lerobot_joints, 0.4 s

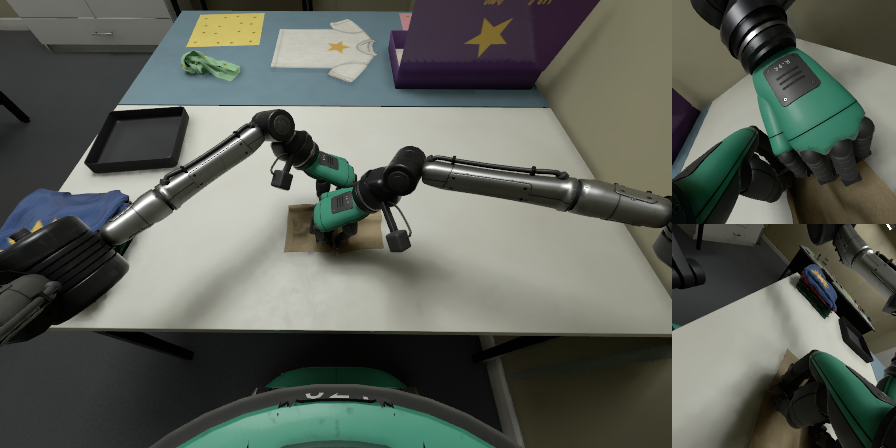R joints 70 39 -90 104 82 -45 -34, 403 3 797, 7 0 -100, -3 100 -1, 1, tips 15 40 122, 21 55 124, 4 57 124, -13 53 121, -27 55 110. L joints 52 23 -57 78 79 -69 -49, 486 -2 797, -7 -1 -100, -4 100 -1, 0, tips 16 -39 123, 21 -54 125, 4 -54 125, -13 -49 122, -28 -51 110. Torso joints 258. Base. Head 0 51. Camera 121 0 1298, 54 0 -84, 0 -100 0
{"right_j1.pos": 69.6, "right_j2.pos": 39.5, "right_j3.pos": -90.0, "right_j4.pos": 104.3, "right_j5.pos": 82.1, "right_j6.pos": -45.1, "right_j7.pos": -34.2, "right_grip.pos": 1, "right_thumb_x.pos": 15.5, "right_thumb_y.pos": 40.1, "right_thumb_z.pos": 122.0, "right_index_x.pos": 20.7, "right_index_y.pos": 55.1, "right_index_z.pos": 124.0, "right_middle_x.pos": 3.6, "right_middle_y.pos": 56.9, "right_middle_z.pos": 124.5, "right_ring_x.pos": -12.8, "right_ring_y.pos": 52.7, "right_ring_z.pos": 121.3, "right_little_x.pos": -27.3, "right_little_y.pos": 54.6, "right_little_z.pos": 109.6, "left_j1.pos": 52.4, "left_j2.pos": 22.8, "left_j3.pos": -56.8, "left_j4.pos": 78.4, "left_j5.pos": 79.0, "left_j6.pos": -68.9, "left_j7.pos": -48.9, "left_grip.pos": 0, "left_thumb_x.pos": 15.6, "left_thumb_y.pos": -39.1, "left_thumb_z.pos": 123.4, "left_index_x.pos": 21.0, "left_index_y.pos": -53.8, "left_index_z.pos": 125.2, "left_middle_x.pos": 3.9, "left_middle_y.pos": -54.2, "left_middle_z.pos": 124.8, "left_ring_x.pos": -12.6, "left_ring_y.pos": -49.0, "left_ring_z.pos": 122.0, "left_little_x.pos": -27.5, "left_little_y.pos": -51.4, "left_little_z.pos": 109.6, "t1.pos": 258.4, "forward.pos": 0.0, "left.pos": 0.0, "turn_left.pos": 0.0, "pan.pos": 0.0, "tilt.pos": 51.1}

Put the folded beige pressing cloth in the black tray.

{"right_j1.pos": 70.7, "right_j2.pos": 40.1, "right_j3.pos": -89.1, "right_j4.pos": 105.8, "right_j5.pos": 82.7, "right_j6.pos": -46.5, "right_j7.pos": -33.2, "right_grip.pos": 0, "right_thumb_x.pos": 16.1, "right_thumb_y.pos": 43.7, "right_thumb_z.pos": 121.3, "right_index_x.pos": 20.5, "right_index_y.pos": 53.0, "right_index_z.pos": 123.3, "right_middle_x.pos": 3.7, "right_middle_y.pos": 55.2, "right_middle_z.pos": 123.7, "right_ring_x.pos": -12.8, "right_ring_y.pos": 52.6, "right_ring_z.pos": 121.3, "right_little_x.pos": -27.3, "right_little_y.pos": 54.6, "right_little_z.pos": 109.6, "left_j1.pos": 53.5, "left_j2.pos": 23.4, "left_j3.pos": -56.5, "left_j4.pos": 80.0, "left_j5.pos": 79.4, "left_j6.pos": -70.1, "left_j7.pos": -47.3, "left_grip.pos": 0, "left_thumb_x.pos": 15.7, "left_thumb_y.pos": -48.0, "left_thumb_z.pos": 120.4, "left_index_x.pos": 20.5, "left_index_y.pos": -48.6, "left_index_z.pos": 123.3, "left_middle_x.pos": 4.2, "left_middle_y.pos": -52.2, "left_middle_z.pos": 124.3, "left_ring_x.pos": -12.6, "left_ring_y.pos": -48.8, "left_ring_z.pos": 121.9, "left_little_x.pos": -27.4, "left_little_y.pos": -51.4, "left_little_z.pos": 109.6, "t1.pos": 258.7, "forward.pos": 0.0, "left.pos": 0.1, "turn_left.pos": 0.0, "pan.pos": 0.0, "tilt.pos": 51.0}
